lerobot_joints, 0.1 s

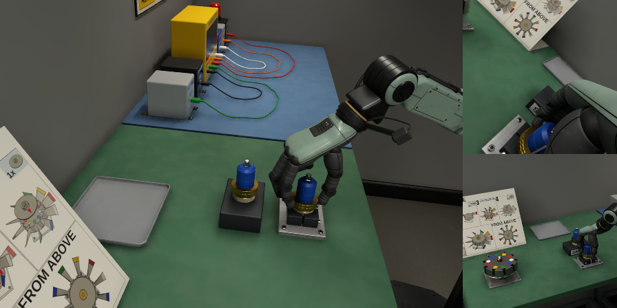R joints -43 -7 120 -11 -77 17, 416 286 61, 0 0 -100, 91 42 0, 47, tips 25 21 149, 31 87 150, 8 89 150, -14 52 67. Torso joints 738. Camera 385 929 517, 24 -83 -51, -95 -31 6
{"j1.pos": -42.7, "j2.pos": -6.9, "j3.pos": 119.6, "j4.pos": -10.6, "j5.pos": -77.2, "j6.pos": 16.7, "grip.pos": 41, "thumb_x.pos": 24.8, "thumb_y.pos": 21.4, "thumb_z.pos": 148.9, "index_x.pos": 31.1, "index_y.pos": 86.9, "index_z.pos": 149.9, "middle_x.pos": 7.7, "middle_y.pos": 88.9, "middle_z.pos": 150.3, "ring_x.pos": -14.2, "ring_y.pos": 52.0, "ring_z.pos": 67.4, "t1.pos": 738.2}

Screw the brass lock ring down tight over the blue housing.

{"j1.pos": -42.6, "j2.pos": -6.7, "j3.pos": 120.3, "j4.pos": -10.6, "j5.pos": -78.2, "j6.pos": 16.3, "grip.pos": 41, "thumb_x.pos": 23.7, "thumb_y.pos": 20.9, "thumb_z.pos": 148.9, "index_x.pos": 30.6, "index_y.pos": 87.8, "index_z.pos": 149.9, "middle_x.pos": 7.7, "middle_y.pos": 90.3, "middle_z.pos": 150.3, "ring_x.pos": -14.2, "ring_y.pos": 52.0, "ring_z.pos": 67.4, "t1.pos": 738.3}
